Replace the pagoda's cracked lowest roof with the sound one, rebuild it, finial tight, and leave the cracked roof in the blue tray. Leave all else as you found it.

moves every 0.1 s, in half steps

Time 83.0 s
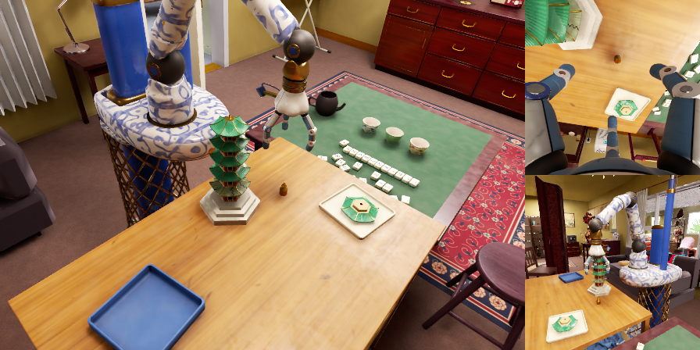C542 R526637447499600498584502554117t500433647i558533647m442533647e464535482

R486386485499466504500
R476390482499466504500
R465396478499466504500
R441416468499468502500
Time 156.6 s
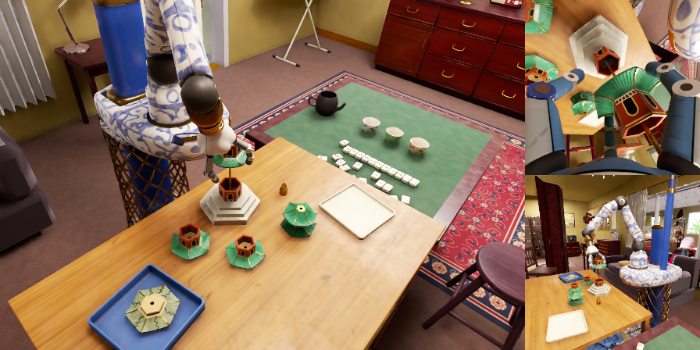C542 R485649427516593534540463584101t500447648i557525646m444524646e449538462

R500558500
R500558500503500497500
R501558498
R499554497500500500500
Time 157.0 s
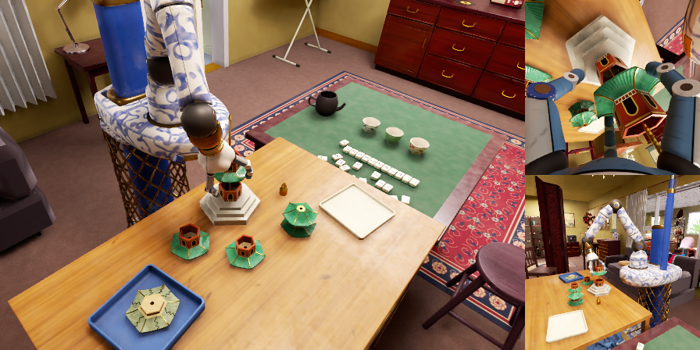C542 R485661427518591536539459583101t500447648i557525646m444524646e452543453

R500546500495502503500
R500536500490502505500
R500528500486500506500
R500520500490500505500
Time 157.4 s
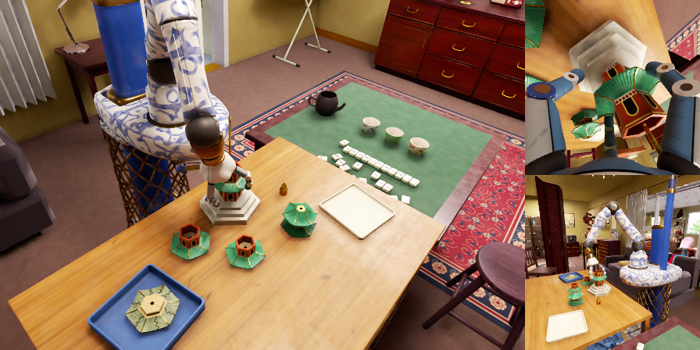C542 R485670426515594531541466585101t500447648i557525646m444524646e454545450

R500512500
R500510500
R500510500
hold
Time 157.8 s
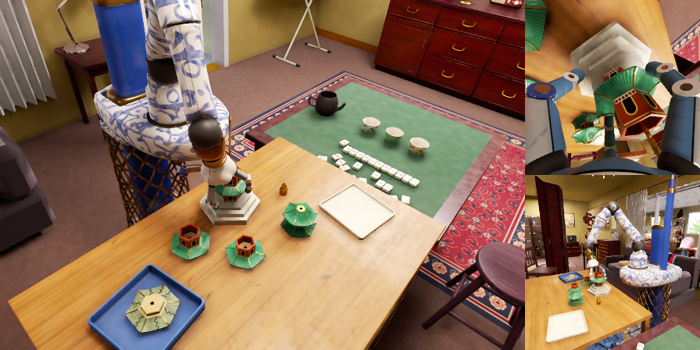C542 R485672427514595529541468585101t500447648i557525646m444524646e455546449

hold
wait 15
R499502497
R497502495t500496500i486499501m514499501
R496504492t500488500i496505502m503505502
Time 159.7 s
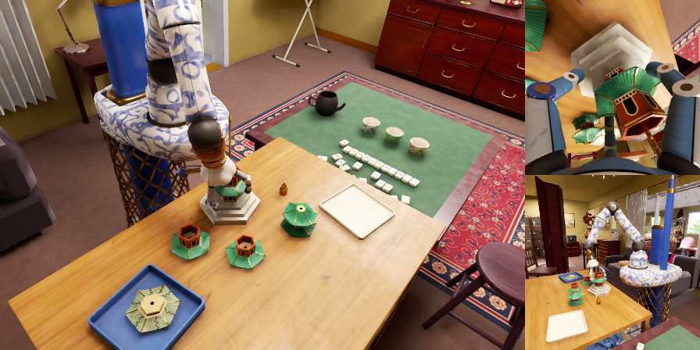C542 R485672426514595529541467585102t500446648i557526646m444525646e455546449

R497504491t500482499i506507501m493508501
R496504492t500484499i507508500m492509500
R497500495i506507499m492509499
R497480495i503504499m497505499
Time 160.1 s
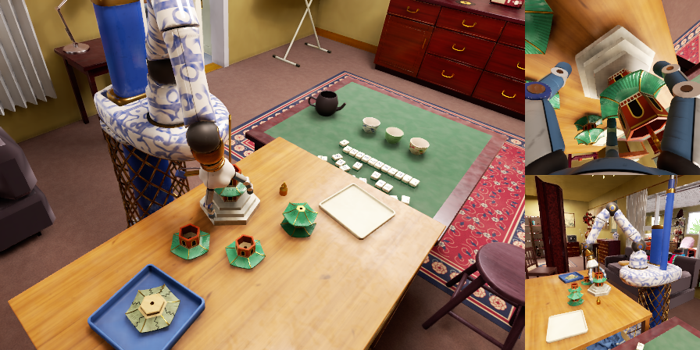C542 R484673425514595529541467585129t500428647i563535647m437535647e455547448

R495460490497500501500m499502500
R485444470496500501500m501499500
R474440445492500504500
R461452424487500508500i499500500
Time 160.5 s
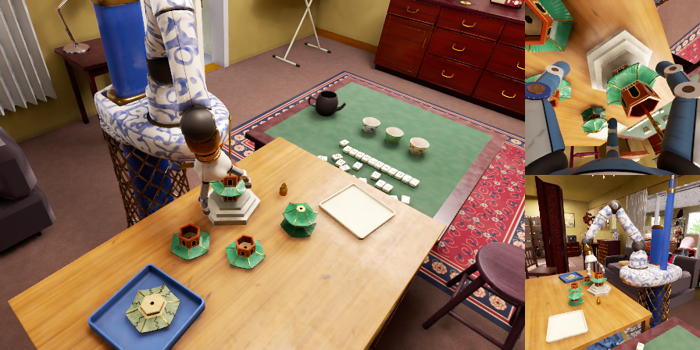C542 R481663418513596526541471586131t500427647i564537646m437537647e452543453

R456470416480502510500
R454486422477510512500
R454494435479520512500t500502500i498499500m501499500
R459498451482530511500t500503500i495497501m504498501
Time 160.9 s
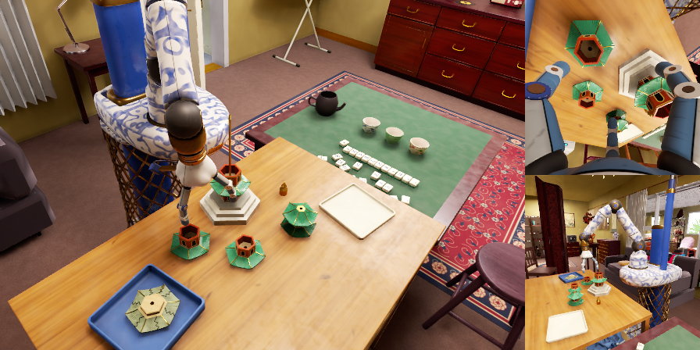C542 R473659404508599513547484587130t500427647i563537646m437536647e451543453

R461498464484534510500t500502500i499499500m501499500
R464500474489534509500t500503500i495497501m504498501
R468502477491534510500t500499500i501500500m499501500
R470506476491534510500t500499500
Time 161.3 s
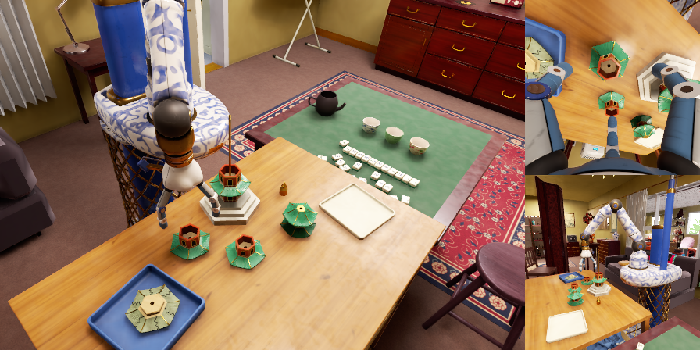C542 R464659395502600502569497572122t500430647i559534647m440535647e451542454

R469514477491534510500m498501499
R473536481493530508500e523518480
R478558484496524507500
R489562490
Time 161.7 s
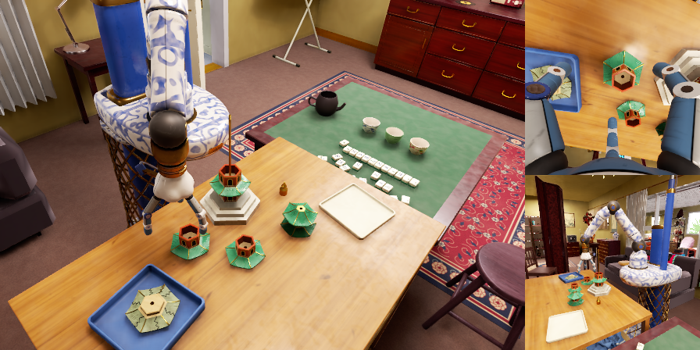C542 R458666391497600497583504555126t500429647i561535647m438536647e455546450

R495548496
R499528502
hold
hold
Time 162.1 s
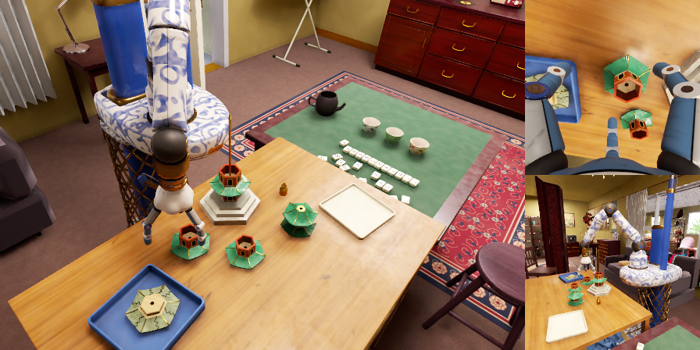C542 R458673391496600497584505554126t500429647i561535647m438536647e456549446

hold
hold
hold
R496516499500502500500
R494536498500504500500
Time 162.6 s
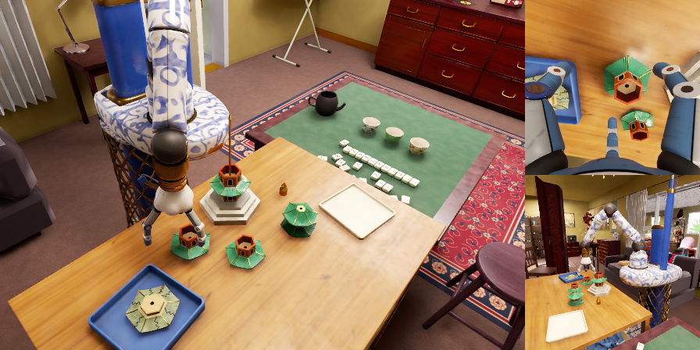C542 R457675390496600497584505553126t500429647i561535647m438536647e456549445

R496550499
R498556499
R500554500
R500548500
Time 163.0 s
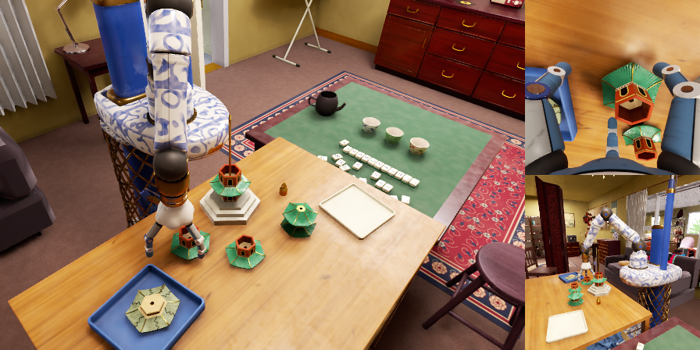C542 R457686390496600497585505553126t500429647i561535647m438536647e457556439

R500532500
R499520502t500504500i498499500m503499500
R498510499t500510500i493496500m507496500
Rt500512500i490495500m511494500
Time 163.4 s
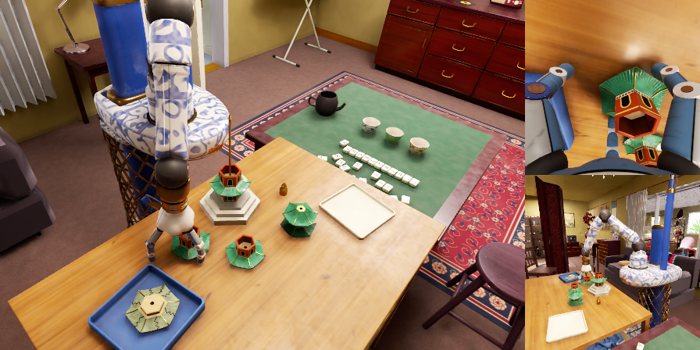C542 R457690390496600497585505553116t500435647i558533647m442534646e458559436

Ri490494500m511494500
Rt500505499i496498500m505497500
Rt500504499i501501500m500501500
Rt500504500
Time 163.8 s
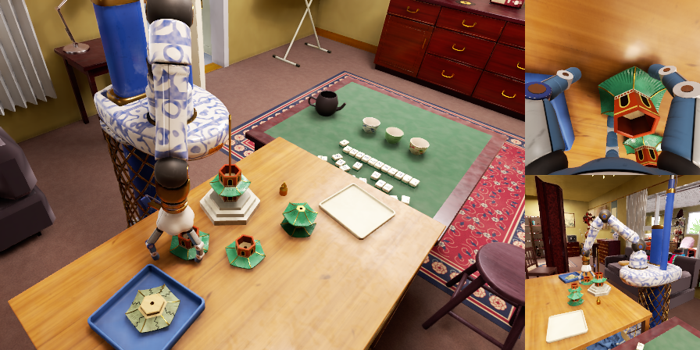C542 R457690390496600497585505553107t500443646i556531646m444531646e458559436

R502500501t500495501i497499501m504499501
R503500503t500497501i491496501m510495501
R503500503t500503501i485492501m515492501
R503500503t500509500i481491500m518491500
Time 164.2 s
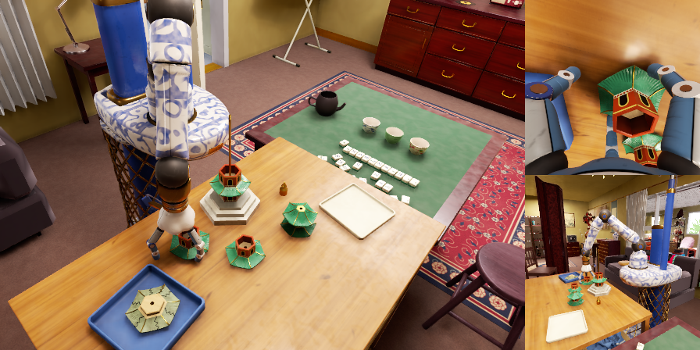C542 R457690390496600497585505553104t500443648i555529647m446528647e458559436

R505500504i482492500
R506500502
R506500502
R505500504
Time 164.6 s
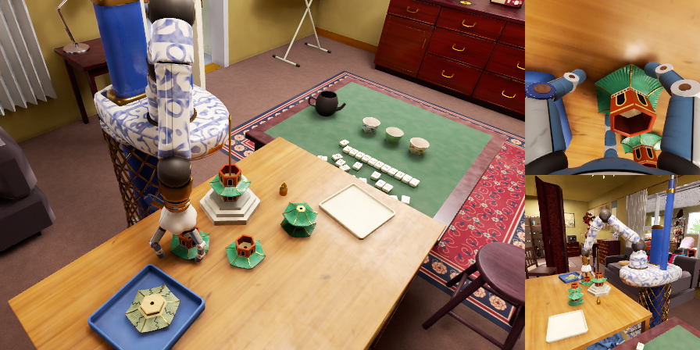C542 R458690391496600497585505553098t500449647i555525647m446525647e459559436

hold
hold
hold
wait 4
R500476500
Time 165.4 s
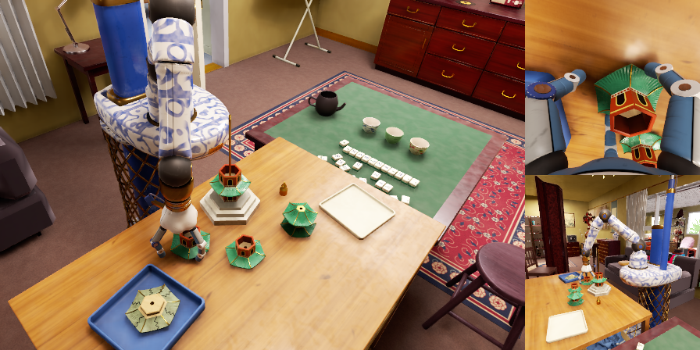C542 R459690391496600497585505553098t500449647i555525647m446525647e459558437

R500448500501500498500
R500416500502500494500
R498396499504500493500e476446553
R498384499504498493500
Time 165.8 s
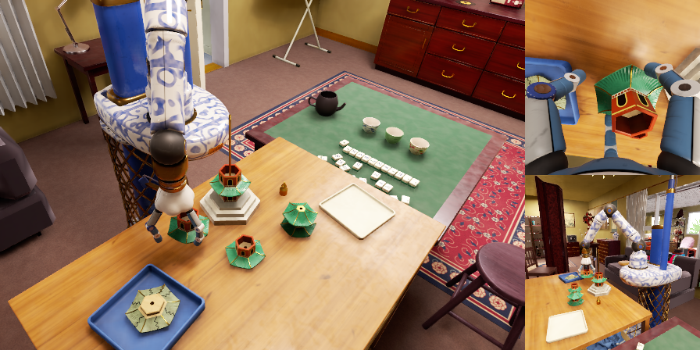C542 R458672391500600498585501553098t500449647i555525647m446525647e455549445

R502384501504494495500
R503382499503488497500
R504382501503484499500
R504382499502482501500
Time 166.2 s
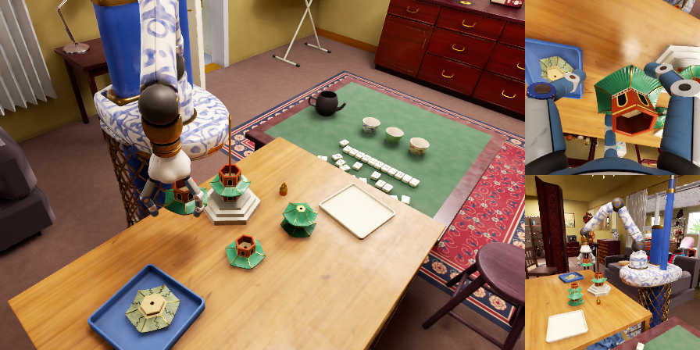C542 R459647392502600499580499560098t500449647i555525647m446525647e450540458

R506384502502480501500
R506384500502480501500
R506384502502480501500
R509384505502478501500
